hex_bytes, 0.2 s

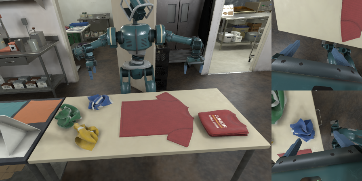R -363 520 1089, 0 100 -1, -4 1 100, 110. L 425 536 1095, 0 100 0, -100 0 -3, 110. Base. Camera 1524, -3 53 85, 100 5 0

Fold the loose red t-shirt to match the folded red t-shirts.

8008008008008008000008008008008008008000008488EE80F
